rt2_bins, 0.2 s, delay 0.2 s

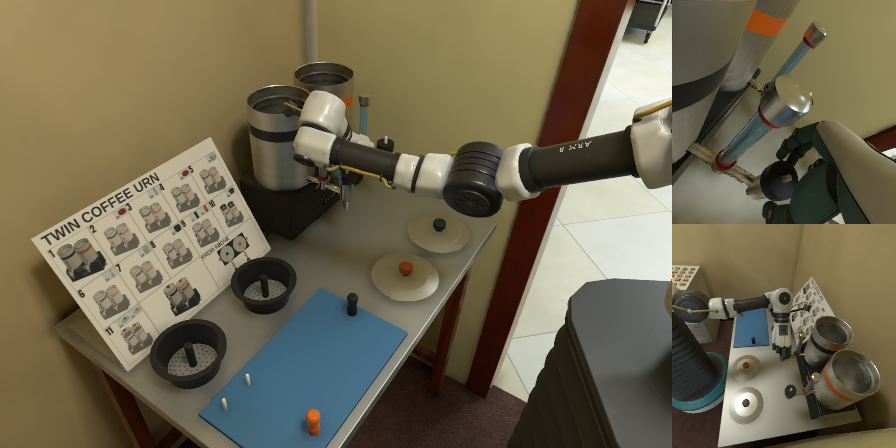R 456 -592 200, 0 0 -100, -54 -84 0, 49, tips 15 15 124, 24 79 125, 6 79 125, -10 41 65, -22 39 59. Base. Camera 419 346 833, 5 -77 -64, -100 -7 1

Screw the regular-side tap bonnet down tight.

0 126 125 129 118 113 149 125 128 128 128 128 128 128 128 128 128 128 128 128 128 128 128 128 128 128
